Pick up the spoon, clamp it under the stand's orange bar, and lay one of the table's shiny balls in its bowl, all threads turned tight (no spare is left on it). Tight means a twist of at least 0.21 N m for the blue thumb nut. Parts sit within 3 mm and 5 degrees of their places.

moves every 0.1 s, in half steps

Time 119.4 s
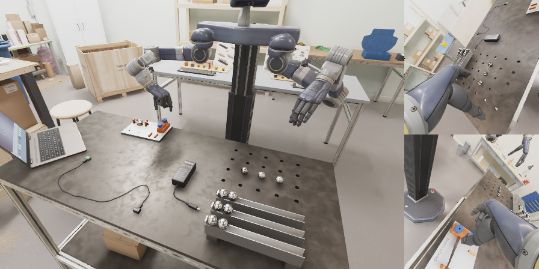C534 R450630504500600500597500474055t514503626i518593627m504554607r490540566l479539559e427581584 L595601432500600500581500559096t515512623i521394624m504394625r487393622l472396602e655603487

Rt501479497i506519497m500557529
Ri505509497m502535509
Ri503503499m502520501
hold
R504498498t500503501i500492501m500495500 L504498502
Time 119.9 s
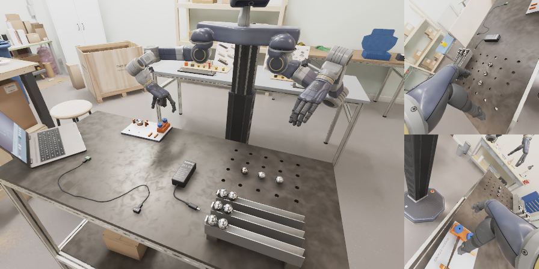C534 R450630504500600500597500474096t515488623i524606624m507605626r490540566l479539559e427581584 L595601432500600500581500559096t515512623i521394624m504394625r487393622l472396602e655603487

R521500485500506500500t500512502i500484502m500489500 L522494499
R542502469500512500500t500516501i500485501m500489500 L544490497
R565504450500518500500i500488500m500488500e492500461 L564484496
R580504437500522500500t499509500i500490500m500488500e489490451 L578480495
R586504433500524500500t499512500i500489500m500488500 L583482493
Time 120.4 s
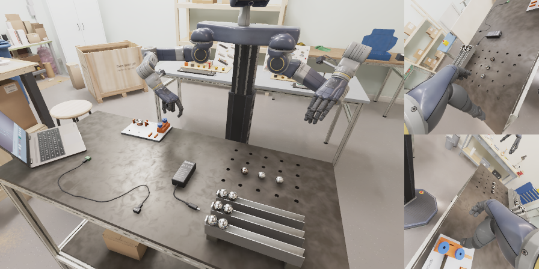C534 R465631492500600501592500460064t515505625i523584626m506585626r490540566l479539559e425580576 L610598431500600499580500559096t515512623i521394624m504394625r487393622l472396602e657602490

R589504432500526500500t500503500i500499500m500497500 L576482495
R589504430498526500500t501510499i500498499m500498499r500500499l500500499e497486420 L564482496
R587506429498526500500t500501500i500497500m500496500r500500501l500500501e502478412 L552486497
R587504431498526500500t500504500m500495500e508476406 L540490499
R587504431498526500500t500503500i500496500m500496500r500500501l500500501e514476403 L528492500
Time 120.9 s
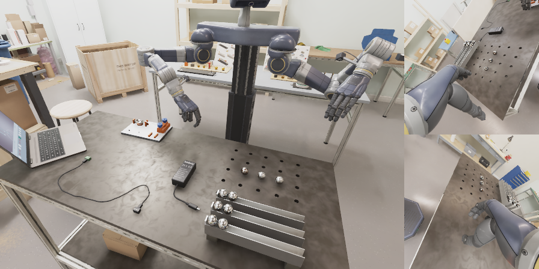C534 R489633472500600501579501439050t515513625i523578626m506578625r490540566l479539560e425576553 L625594429500600500581500559096t515512623i521394624m504394625r487393622l472396602e660598493

R587504431498524500500t501514498i500495499m500495498r500500498l500500499e525472397 L514494501
R587504431498524498500t500502500i500499500m500499500r500500499l500500499e535472396 L506496502
R587506431498526498500t500507500i500496500m500496500r500500499e545472397
R587506431498526500500t499495501i500501501m500501501r500500501
R587504429498526500500i500501500
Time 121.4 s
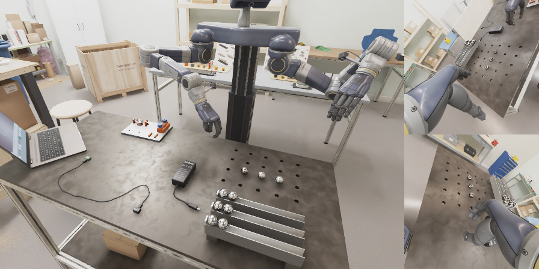C534 R513634453500600501563501423040t515520624i523575626m506575625r490540566l478539559e435569525 L627594429500600500581500559096t515512623i521394624m504394625r487393622l472396602e661598493

R587504429498526500500e574484405
R585504431498526500500e582490411
R585504431498526502500e587500419
R585506431498526502500e599506424
R585506429498526500500e602508434
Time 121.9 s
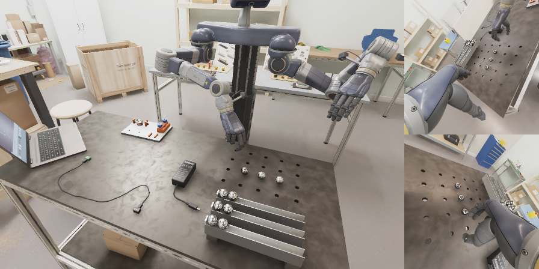C534 R537636433500600501543501410044t515517625i523577625m506576625r490540566l478539559e458567502 L627594429500600500580500559096t515512623i521394624m504394625r487393622l472396602e661598493

R583504429498526500500e608514443
R583504431498526500500e615514451
R582506433498526500500e621518462
R576506437498524502500e622522474
R557514454498518502500e601524484
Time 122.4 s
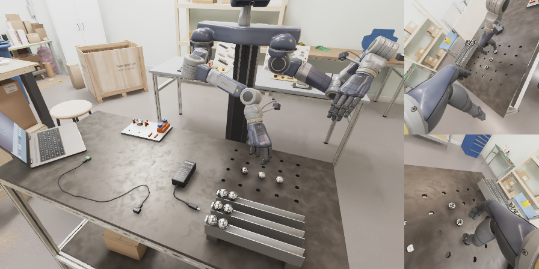C534 R559638415500600501522501402045t515517625i523577625m506576625r490540566l478539559e489572490 L627594429500600500580500559096t515512623i521394624m504394625r487393622l472396602e661597494

R536522468498512500500e577524493
R515526483498508500500e542522501
R502524496
R498516502
hold
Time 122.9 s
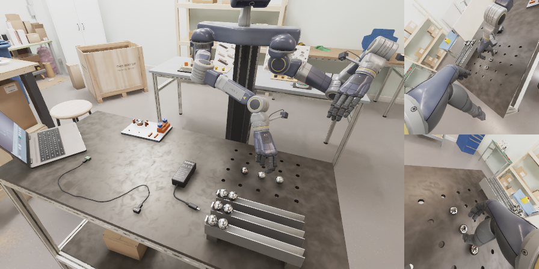C534 R562644411500600501517501402045t515517625i523577625m506576625r490540566l478539559e500576489 L627594429500600500581500559096t515512623i521394624m504394625r487393622l472396602e661598493

R500500504
hold
hold
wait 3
L498498504
R498496504 L496498504
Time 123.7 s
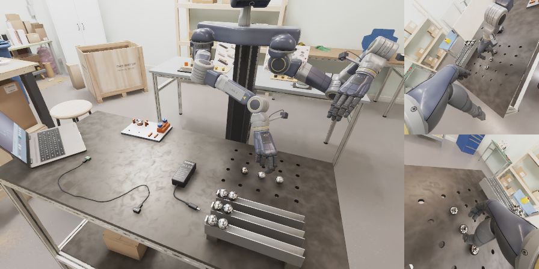C534 R562644411500600500517500402045t515517625i523577625m506576625r490540566l478539559e500577489 L627594429500600500580500559096t515512623i521394624m504394625r487393622l472396602e661598493

hold
R498498504 L498498504
hold
hold
R492516501
R486532499
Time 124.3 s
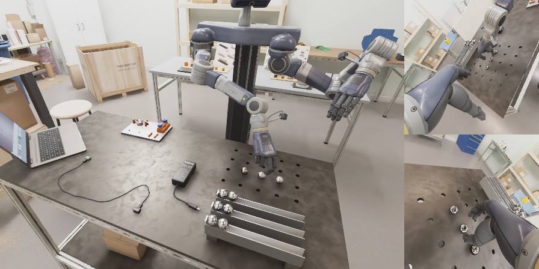C534 R562647411500600500517500402045t515517625i523577625m506576625r490540566l478539559e499577489 L627594429500600500581500559096t515512623i521394624m504394625r487393622l472396602e661598493

R488538499
R492534499
R498528502
R500520504
R500516504
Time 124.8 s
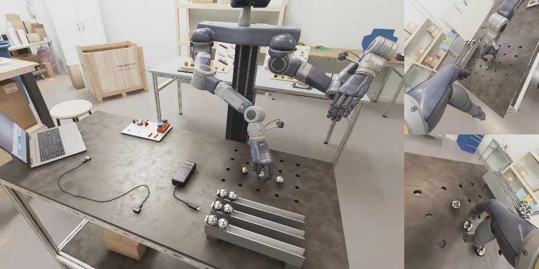C534 R560655410500600501517501402045t515517625i523577625m506576625r490540566l478539559e500583490 L627594429500600500581500559096t515512623i521394624m504394625r487393622l472396602e661598493

R498512504
R498508504
hold
hold
hold
Rt500506500i500495500m500495500
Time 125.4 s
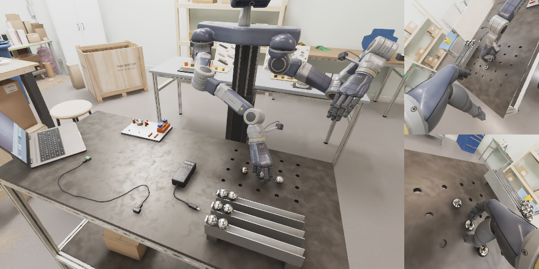C534 R560657410500600500517500402044t515517625i523577625m506576625r490540566l478539559e501584490 L627594429500600500581500559096t515512623i521394624m504394625r487393622l472396602e661598493

hold
Ri500495500m500495500
Rt500505500i500495500m500495500
Rt500505500i500495500m500495500
Ri500495500m500495500
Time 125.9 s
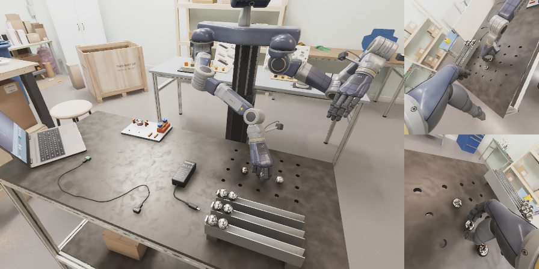C534 R560657410500600500517500402030t515524625i523569625m506569625r490540566l478539559e501584490 L627594429500600500580500559096t515512623i521394624m504394625r487393622l472396602e661598493

Rt500499500i500495500m500495500
Ri500499500m500495500
Rt500505499i500499500m500499500
Rt501512498i500497499m500499499r500500499l501500499
Rt501517496i499494498m500497498r500500497l501501497
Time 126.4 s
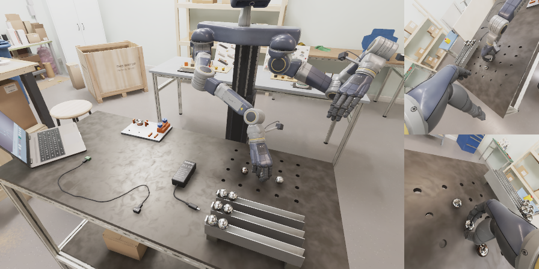C534 R560657410500600500517500402026t515525625i524567626m506566625r490540566l479539559e501584490 L627594429500600500580500559096t515512623i521394624m504394625r487393622l472396602e661598493

Rt501513497i499495498
R500482502t501511497r500500497
R500456502i499494499m500495498r500500497l500500498e496472498
R492432507t501511498l500500498e482456495
R479420517500502500500t501512498i499493499m500494498r500500497l500501498e464448498
